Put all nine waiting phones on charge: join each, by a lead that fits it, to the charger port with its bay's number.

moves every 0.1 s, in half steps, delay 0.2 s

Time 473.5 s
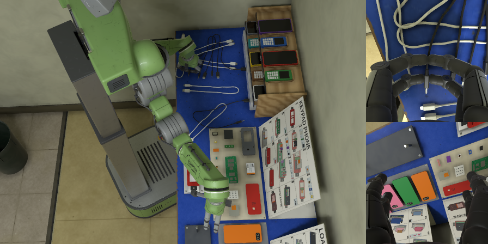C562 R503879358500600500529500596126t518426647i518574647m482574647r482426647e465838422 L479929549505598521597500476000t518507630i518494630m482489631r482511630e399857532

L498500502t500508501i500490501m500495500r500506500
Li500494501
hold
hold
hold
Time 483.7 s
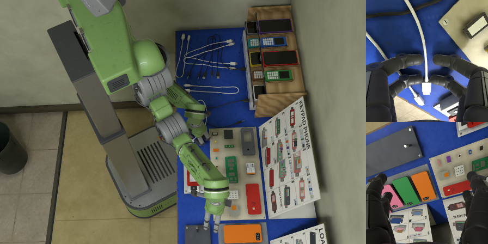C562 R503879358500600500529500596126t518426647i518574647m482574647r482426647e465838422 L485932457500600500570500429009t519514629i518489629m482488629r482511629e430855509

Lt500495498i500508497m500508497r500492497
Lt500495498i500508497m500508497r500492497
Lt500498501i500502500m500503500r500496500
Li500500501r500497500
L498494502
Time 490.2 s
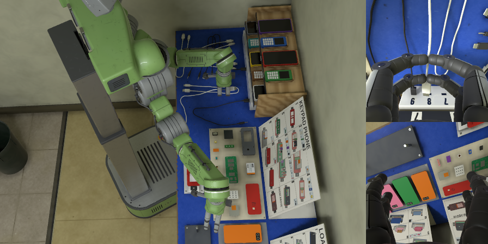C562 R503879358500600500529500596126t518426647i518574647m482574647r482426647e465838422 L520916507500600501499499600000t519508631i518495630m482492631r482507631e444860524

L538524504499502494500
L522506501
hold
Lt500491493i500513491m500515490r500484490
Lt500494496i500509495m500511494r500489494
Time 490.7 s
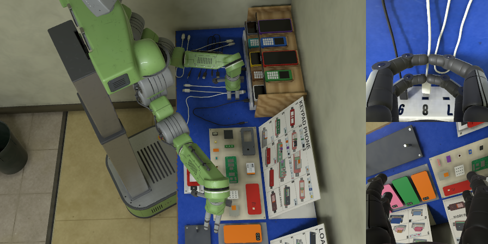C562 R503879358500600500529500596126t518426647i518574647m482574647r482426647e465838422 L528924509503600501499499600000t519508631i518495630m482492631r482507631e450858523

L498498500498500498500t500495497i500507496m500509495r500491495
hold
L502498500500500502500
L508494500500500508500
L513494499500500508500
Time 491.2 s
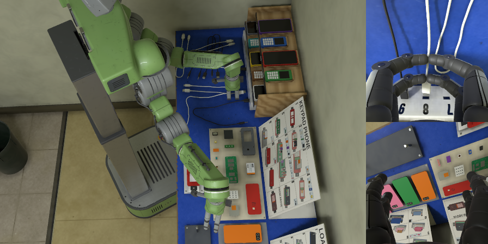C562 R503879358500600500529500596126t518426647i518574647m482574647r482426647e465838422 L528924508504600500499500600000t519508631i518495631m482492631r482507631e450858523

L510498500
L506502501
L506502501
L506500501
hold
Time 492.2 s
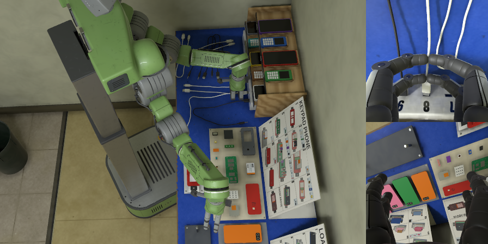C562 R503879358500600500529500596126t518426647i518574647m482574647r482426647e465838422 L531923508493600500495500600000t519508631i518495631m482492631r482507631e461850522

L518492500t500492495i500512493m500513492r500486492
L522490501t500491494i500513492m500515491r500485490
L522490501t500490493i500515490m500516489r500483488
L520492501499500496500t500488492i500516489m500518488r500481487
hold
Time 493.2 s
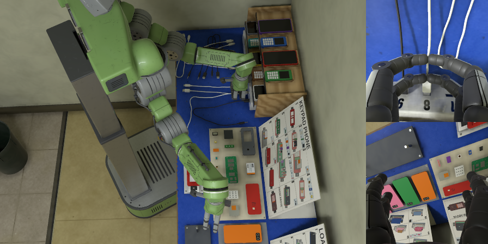C562 R502879358500600500529500596126t518426647i518574647m482574647r482426647e465838421 L532923507490600499493500600000t519507631i518495631m482493632r482508632e464847522

L503496507501508496500
L509496506501506496500
L516494504
L522492503
L522490503
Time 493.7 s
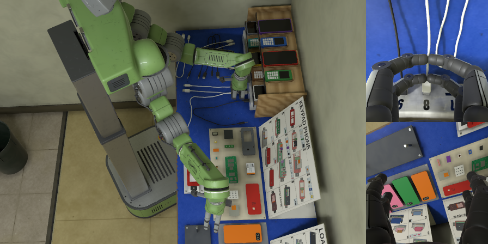C562 R503879358500600500529500596126t518426647i518574647m482574647r482426647e465838422 L532923508492600500498500600000t519507631i518495631m482493632r482508632e463848522

L518492502
hold
hold
L516490502
L514488501
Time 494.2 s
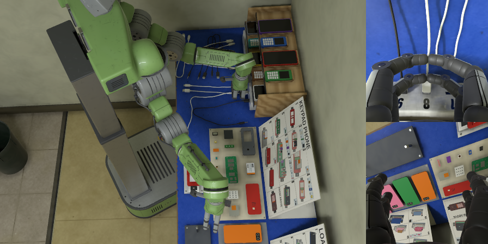C562 R502879358500600500529500596126t518426647i518574647m482574647r482426647e465838422 L533923508492600500498500600000t519507631i518495631m482493632r482508632e464847522

L514490501
hold
hold
L512492503
hold
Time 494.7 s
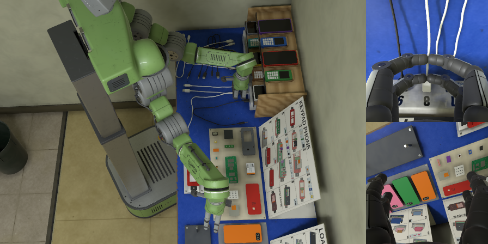C562 R503879358500600500529500596126t518426647i518574647m482574647r482426647e465838422 L534923508492600500498500600000t519507631i518495631m482493632r482508632e464847522

hold
L502496500
L494498501m500518487
Lt500493494i500511492m500512491r500487490
Lt500501497i500499497m500501496r500498495
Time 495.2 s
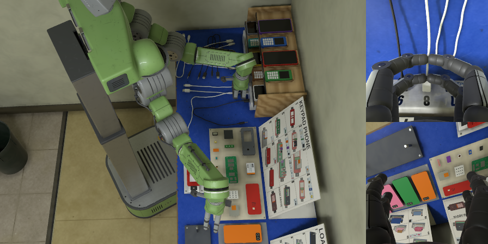C562 R503879358500600500529500596126t518426647i518574647m482574647r482426647e465838422 L534922508493600500499500600000t519507631i518495631m482493632r482508632e463848522

L494498501t500507499i500491499m500493498r500507498
Lt500508500i500489500m500491499r500508499
Li500491502m500492501r500508501
Li500496501m500496501r500503501
hold
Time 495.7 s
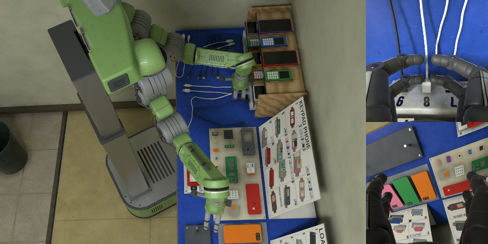C562 R503879358500600500529500596126t518426647i518574647m482574647r482426647e465838422 L533922508493600500499500600014t519515630i518485630m482485630r482515630e462849522

L498496502
L492486500t500499500
L482476498t500501500i500499500m500499500r500501500
L462482485498508498500
L441496470498516498500
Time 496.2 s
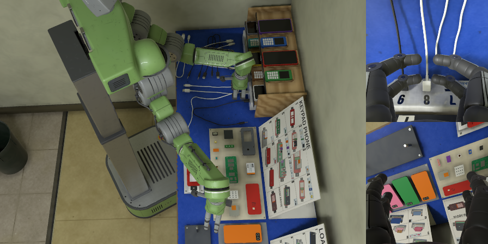C562 R503879358500600500529500596126t518426647i518574647m482574647r482426647e465838422 L532920508493600500499500600016t519516630i518484630m482484630r482516631e460850522

L416504454500522498500
L402506445500526498500
L394508443499530496500
L394508441499530496500
L394506441498530498500
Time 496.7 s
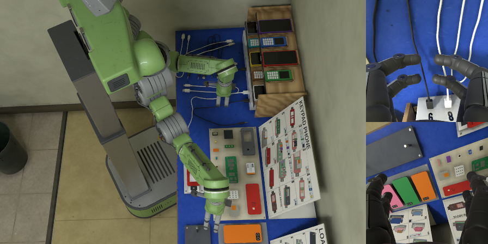C562 R503879358500600500529500596126t518426647i518574647m482574647r482426647e465838422 L510920496497600501519500598018t519517630i518483630m482483630r482517631e439862521

L398508444498528498500
L418518455498524500500
L442524468498518500500
L467518482
hold
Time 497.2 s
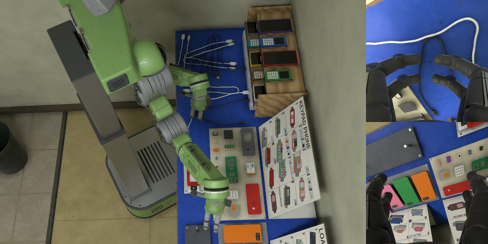C562 R503879358500600500529500596126t518426647i518574647m482574647r482426647e465838422 L487924483501600500542499591018t519517630i518483630m482483631r482517631e421867523

hold
hold
hold
hold
L513508497506502510500t500498499i500502499m500502499r500498499
L526516492510504519500t500494497i500507496m500507496r500492496
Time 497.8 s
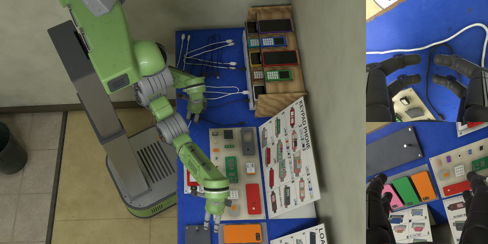C562 R503879358500600500529500596126t518426647i518574647m482574647r482426647e465838422 L486925482500600500542500591018t519517630i518483630m482483631r482517631e421867523

L527516488508504518500t500499499i500502499m500502499r500498499
L520518492505502513500t500496498i500507497m500507497r500493497
L511518496503502507500t500501502i500498502m500498502r500502502
L502516498t500499500i500502500m500503500r500497499
L496510501t500502502i500496503m500496503r500504502
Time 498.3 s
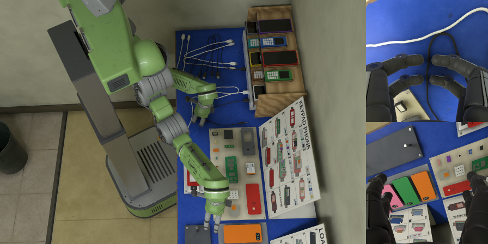C562 R503879357500600500529500596126t518426647i518574647m482574647r482426647e465838422 L492929480487599506545500590008t519513628i518489628m482489628r482511628e434863515

hold
Lr500504502
Lm500496502r500503502
Lt500494500i500505500m500503502r500497502
hold
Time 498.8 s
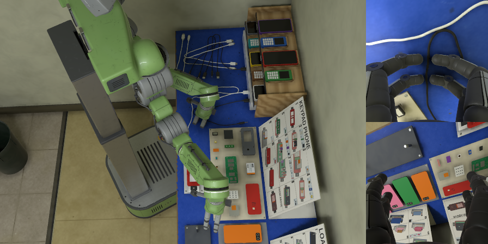C562 R503879358500600500529500596126t518426647i518574647m482574647r482426647e465838422 L492931480487599506545500589013t519514631i518486631m482487629r482513629e434863515

Lt500495500i500505500m500504501r500496501
Lt500496500i500505500m500504501r500496501
Lt500497500i500505500m500504500r500496500
Lt500496500i500505500m500504501r500496501
Lt500499499i500504498m500503499r500497499
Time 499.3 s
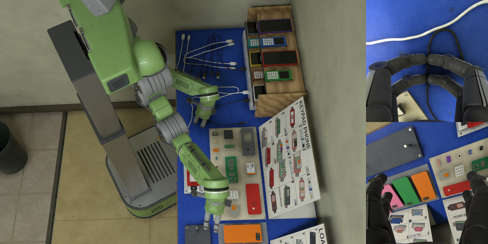C562 R503879358500600500529500596126t518426647i518574647m482574647r482426647e465838422 L492931480488599506545500589000t519507631i518493631m482493630r482508630e434863515

Lt500493494i500513491m500512493r500488493
Lt500486489i500521483m500521485r500479485
Lt500483486i500525478m500526479r500474479
Lt500483487i500525479
L497494503
L495480503
L493470505500492500500
L488472508500478502500i500526479
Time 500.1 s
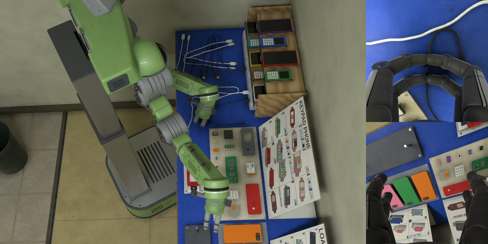C562 R503879358500600500529500596126t518426647i518574647m482574647r482426647e465838422 L492930480487599506545500589000t519505630i518494630m482493630r482507630e433863516

L486484509502466502500
L483500511502462500500
L486516509500470500500
L490528508500484500500
L495522503t499485488i500523481m500523481r500477481
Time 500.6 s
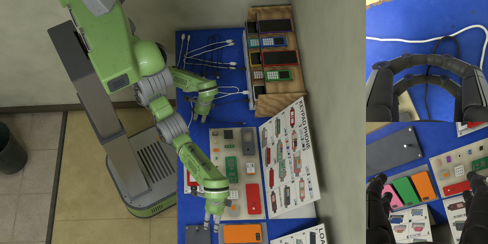C562 R503879358500600500529500596126t518426647i518574647m482574647r482426647e465838422 L489926482486599503521500598000t519505630i518494630m482493630r482507630e430865518

L498510502t499495495i500511491m500512491r500488491
Lt500506499i500496498m500497498r500503498
Lt500511502i500489501m500491500r500509500
Lt500509502m500490501r500510501
Lr500507502
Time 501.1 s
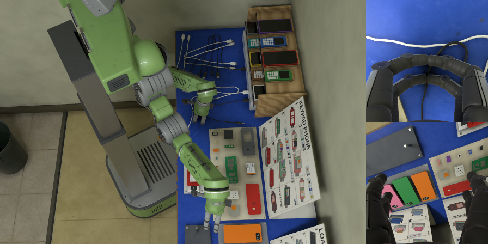C562 R503879358500600500529500596126t518426647i518574647m482574647r482426647e465838422 L488930482485599503517500598000t518509629i518493629m482492629r482508629e430865519

Lm500498501
hold
Lr500499500
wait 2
L498478500
L500460500498502500500t500497500i500503500m500503500r500497500
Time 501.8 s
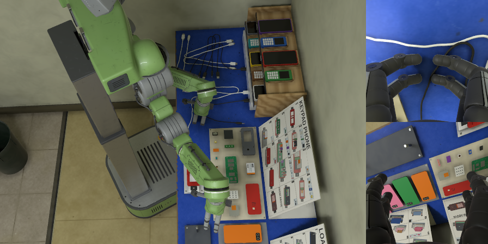C562 R503879358500600500529500596126t518426647i518574647m482574647r482426647e465838422 L488930482485599503517500598016t518516631i518484631m482485631r482515631e430865519

L510466500497518493500t500498499i500504498m500504498r500497498
L522480501496536489500t500492496i500512494m500512493r500488494
L537484500495554485500t500500499i500501499m500502499r500499499
L548486498493566484500t500495498i500507497m500508497r500492497
L557492492492572488500t500502502i500496503m500496503r500504503
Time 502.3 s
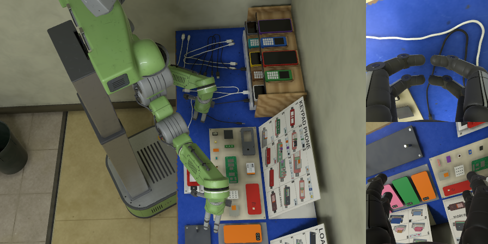C562 R503879358500600500529500596126t518426647i518574647m482574647r482426647e465838422 L493923482494600502541500591002t518510628i518492627m482492627r482508627e430864519

L566498490495572493500m500496503r500504503
L569502487499572496500
L571504483498574498500
L571504483498574500500i500499501
L569506483500572498500
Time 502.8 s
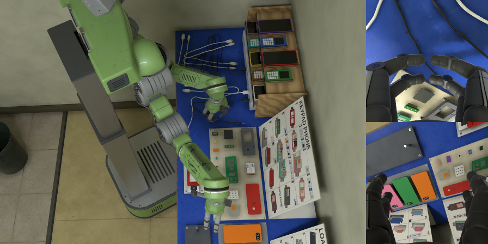C562 R503879358500600500529500596126t518426647i518574647m482574647r482426647e465838422 L512923479500600500590500544008t518512630i518488630m482489630r482512630e443858514

L555508486500558498500
L538512488498540498500
L520516492498522498500
L507520495
L500524498
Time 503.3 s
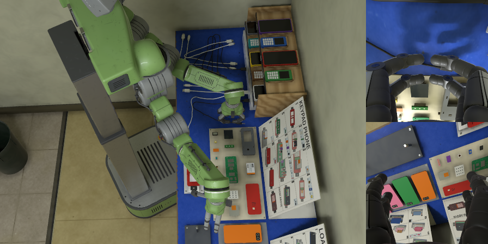C562 R503879358500600500529500596126t518426647i518574647m482574647r482426647e465838422 L525926475499600500600501498009t518512630i518488631m482489631r482512630e457849508

L500522500
L499516504
L496508509
L493504521500494500500
L489500528500488500500
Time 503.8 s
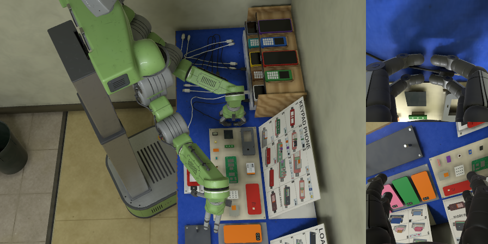C562 R503879358500600500529500596126t518426647i518574647m482574647r482426647e465838422 L526931475500600500600500498009t518512630i518488631m482489631r482512630e458848507

L489500530500484500500m500499500
L489500528500484500500
L492500519500490500500
hold
hold
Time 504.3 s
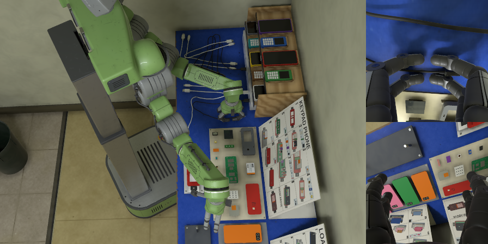C562 R503879358500600500529500596126t518426647i518574647m482574647r482426647e465838422 L524931482500600500600500510008t518512630i518488630m482488630r482512630e454852512

hold
L498486500
L498474498
L499468496
L496468499500502500500t500503500i500497500m500497500r500503500
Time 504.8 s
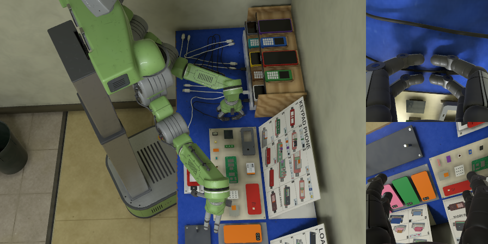C562 R503879358500600500529500596126t518426647i518574647m482574647r482426647e465838422 L524929482500600500600500510008t518512630i518488631m482488630r482512630e454852512

L490458510500514500500t500508500i500492500m500492500r500508500
L480456524500530500500
L468474542500552500500
L459494554500570500500
L452502559502578500500
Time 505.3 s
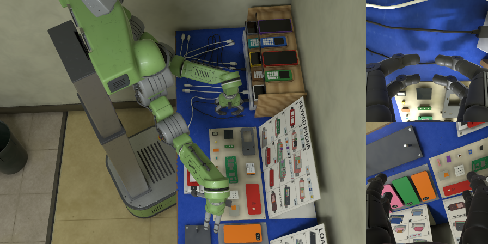C562 R503879358500600500529500596126t518426647i518574647m482574647r482426647e465838422 L520919486501600500599499488023t518520630i518481631m482481630r482519630e448855515

L452504557502580500500
L450506556502580502500
L451504554502578502500
L451504553500578500500
L450504550500580500500
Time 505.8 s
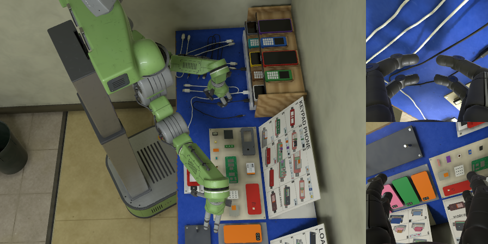C562 R503879358500600500529500596126t518426647i518574647m482574647r482426647e465838422 L508920502500600500565500424024t518520630i518480631m482480630r482520630e434861524

L445504551502580500500
L446506549502576500500e447512519
L454516539502562500500
L467522527502546500500
L482516514500524502500
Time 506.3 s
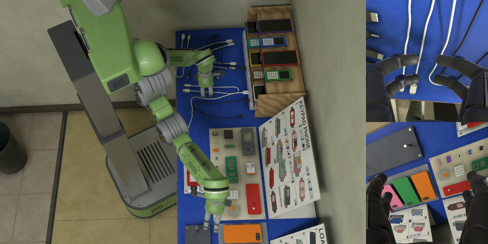C562 R503879358500600500529500596126t518426647i518574647m482574647r482426647e465838422 L494923515501600500501500400024t518520630i518480631m482480630r482520630e418864530

L492506506500508502500
hold
hold
L479508503504498499500t500496500i500503500m500502500r500497500
L460516505509500498500t500494500i500505500m500505500r500495500
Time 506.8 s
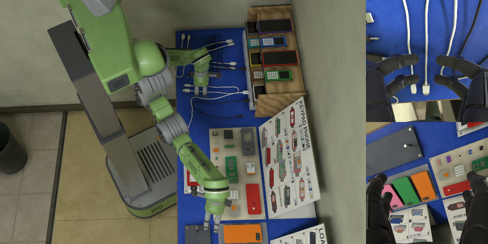C562 R503879358500600500529500596126t518426647i518574647m482574647r482426647e465838421 L492925516500600500489500401024t518520630i518480631m482480630r482520630e416865530

L456520506509500498500
L462520504506500499500t501500500i500501499m500501499r500499499
L475522503t500499499i500505498m500504498r500496498
L489522502502500500500t500502500i500501500m500501500r500499500
L496514501t500499499i500504499m500504499r500496499
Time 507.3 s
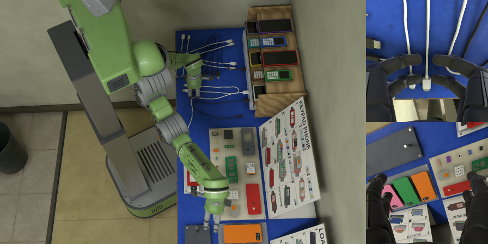C562 R503879358500600500529500596126t518426647i518574647m482574647r482426647e465838422 L483930518501600506489506401015t519516630i518485630m482484629r482515630e408866532

Lt500496498i500507497m500507498r500493497
L498504502t500494498i500510495m500509496r500491496
Li500507497
Lt500503504i500493504m500494504r500506504
Lt500501504i500497505m500495504r500505504
